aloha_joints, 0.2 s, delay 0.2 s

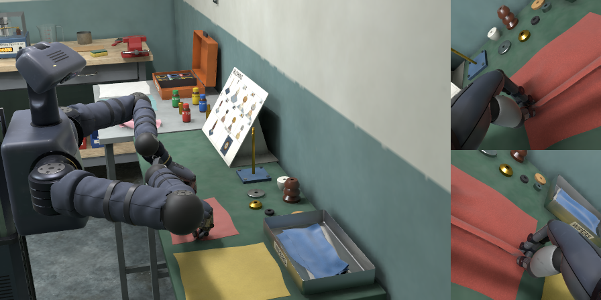R joints 91 39 -103 135 45 -85 102, 424 -87 17, -1 3 -100, 100 1 -1, 0, tips 17 39 124, 24 52 126, 6 52 126, -9 40 59, -21 40 53. L joints 85 45 -97 138 43 -88 97, 415 116 18, -2 -3 -100, -100 -1 2, 0, tips 16 -36 125, 24 -50 125, 6 -50 125, -10 -40 60, -21 -40 54. Torso joints 616. Base. Camera 205 -1496 843, 19 91 -37, 98 -22 -2
[1.477, 0.791, -1.691, 2.415, 0.758, -1.532, 1.698, 0.00, 0.016, -0.036, 0.125, 0.024, -0.050, 0.125, 0.006, -0.050, 0.125, -0.010, -0.040, 0.060, -0.021, -0.040, 0.054, 1.581, 0.673, -1.797, 2.358, 0.780, -1.482, 1.777, 0.00, 0.017, 0.039, 0.124, 0.024, 0.052, 0.126, 0.006, 0.052, 0.126, -0.009, 0.040, 0.059, -0.021, 0.040, 0.053, 0.616, 0.000, 0.000, 0.000]

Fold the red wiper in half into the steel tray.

[1.507, 0.794, -1.656, 2.425, 0.816, -1.551, 1.686, 0.00, 0.022, -0.081, 0.098, 0.016, -0.027, 0.113, 0.004, -0.031, 0.112, -0.010, -0.041, 0.057, -0.021, -0.041, 0.052, 1.613, 0.677, -1.761, 2.369, 0.837, -1.500, 1.763, 0.00, 0.021, 0.081, 0.099, 0.018, 0.030, 0.114, 0.004, 0.031, 0.111, -0.009, 0.040, 0.057, -0.021, 0.041, 0.051, 0.616, 0.000, 0.000, 0.000]
